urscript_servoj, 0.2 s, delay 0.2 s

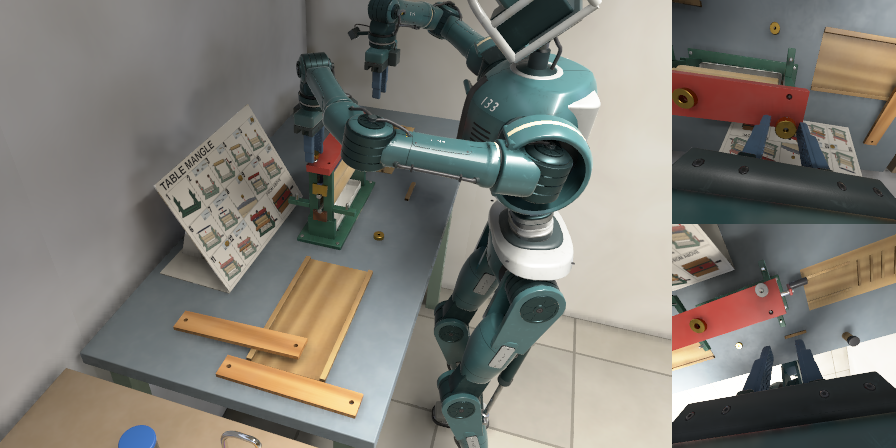R joints 97 71 -73 126 -74 108 77, 335 -289 306, 0 0 -100, -34 -94 0, 32. L joints 98 3 -89 72 -84 93 49, 483 -51 254, 2 0 -100, 35 94 0, 37. Torso joints 480. Base. Camera 350 1136 952, 5 -79 -61, -100 -7 0
servoj([1.6999, 1.2468, -1.2696, 2.1946, -1.2838, 1.8841, 1.3512]) # right
rq_move(181) # right
servoj([1.7126, 0.0480, -1.5534, 1.2638, -1.4617, 1.6249, 0.8634]) # left
rq_move(168) # left
set_torso([0.480])
set_base([0.000, 0.000, 0.0000])

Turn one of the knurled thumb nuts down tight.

servoj([1.7312, 0.0472, -1.5800, 1.2657, -1.4397, 1.6093, 1.7355]) # left
